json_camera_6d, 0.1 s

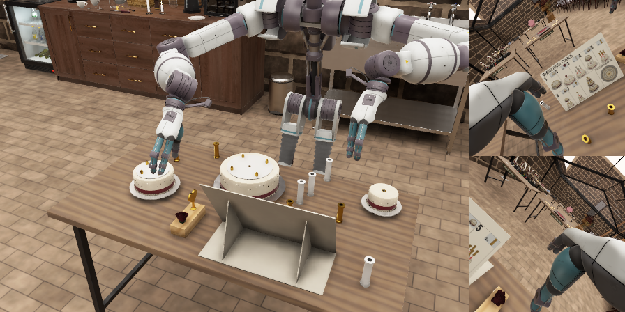R -215 16 1332, -17 91 37, -23 33 -92, 119, tips 21 -14 152, 30 130 154, 6 130 154. L 391 -41 1317, 1 86 51, 44 -46 77, 119, tips 21 14 152, 30 -130 154, 6 -130 154. Base. Camera 1750, -1 -86 -51
{"right": {"position": [-0.215, 0.016, 1.332], "rotation": [0.960, 0.235, -0.151, -0.225, 0.333, -0.916], "gripper": 0.119, "thumb": [0.021, -0.014, 0.152], "index": [0.030, 0.130, 0.154], "middle": [0.006, 0.130, 0.154]}, "left": {"position": [0.391, -0.041, 1.317], "rotation": [-0.899, -0.213, 0.382, 0.438, -0.460, 0.772], "gripper": 0.119, "thumb": [0.021, 0.014, 0.152], "index": [0.030, -0.130, 0.154], "middle": [0.006, -0.130, 0.154]}, "base": [0.000, 0.000, 0.000]}

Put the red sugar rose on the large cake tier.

{"right": {"position": [-0.202, 0.019, 1.343], "rotation": [0.943, 0.210, -0.260, -0.325, 0.400, -0.857], "gripper": 0.119, "thumb": [0.021, -0.014, 0.152], "index": [0.030, 0.130, 0.154], "middle": [0.006, 0.130, 0.155]}, "left": {"position": [0.391, -0.041, 1.317], "rotation": [-0.899, -0.214, 0.382, 0.438, -0.461, 0.772], "gripper": 0.119, "thumb": [0.022, 0.014, 0.152], "index": [0.030, -0.130, 0.154], "middle": [0.006, -0.130, 0.154]}, "base": [0.000, 0.000, 0.000]}
